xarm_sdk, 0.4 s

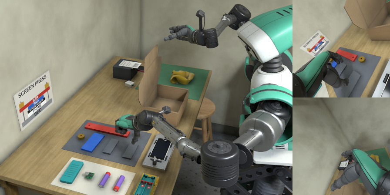R 504 -208 359, 95 3 -30, 4 -100 4, 96, tips 15 -12 123, 21 106 124, 4 106 125, -13 107 122, -28 104 102. L 557 185 64, 20 -12 -97, -85 47 -24, 59, tips 15 -10 124, 24 -83 125, 6 -85 125, -10 -40 66, -21 -39 60. Base. Camera 195 1113 826, 26 -82 -51, -95 -31 2
right.set_servo_cartesian([504.1, -208.1, 359.4, 172.4, -72.6, 9.6])
right.set_gripper_position(850)
right.move_thumb(15.0, -12.0, 123.1)
right.move_index(21.1, 105.6, 124.2)
right.move_middle(4.0, 106.3, 125.3)
right.move_ring(-12.5, 106.7, 121.6)
right.move_little(-28.1, 104.4, 102.2)
left.set_servo_cartesian([556.8, 185.4, 63.8, -166.4, -0.3, -119.2])
left.set_gripper_position(519)
left.move_thumb(14.9, -10.4, 124.3)
left.move_index(23.7, -82.8, 125.4)
left.move_middle(6.2, -85.2, 125.4)
left.move_ring(-9.9, -40.3, 66.4)
left.move_little(-21.5, -38.8, 59.8)
base.move(0.0, 0.0, 0.0)

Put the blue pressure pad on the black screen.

right.set_servo_cartesian([504.2, -208.1, 359.7, 172.4, -72.6, 9.6])
left.set_servo_cartesian([654.8, 195.1, 57.4, -175.0, -0.5, -102.5])
left.set_gripper_position(492)
left.move_thumb(15.1, -10.9, 124.3)
left.move_index(23.7, -82.6, 125.3)
left.move_middle(6.2, -82.9, 125.4)
left.move_little(-20.5, -38.8, 59.8)
base.move(-0.1, -0.1, 0.0)
